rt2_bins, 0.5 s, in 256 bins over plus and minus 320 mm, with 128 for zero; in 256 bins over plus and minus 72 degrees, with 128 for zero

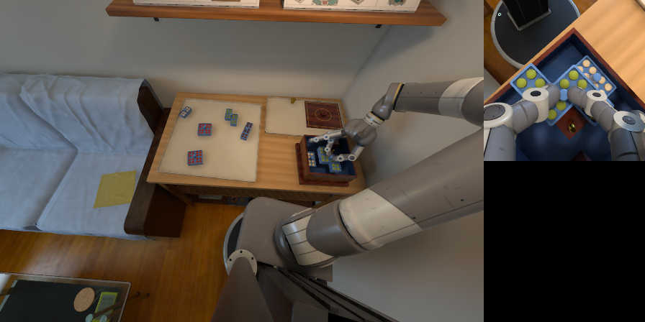R 427 -131 174, -38 32 -87, 58 81 4, 7, tips 0 -17 175, 30 108 170, 0 13 178, -30 94 176. Base. Camera 1 172 788, 44 11 -89, 24 -97 0

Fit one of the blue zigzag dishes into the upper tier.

0 128 128 124 128 128 127 255 128 128 128 128 128 128 128 128 128 128 128 128 128 128 128
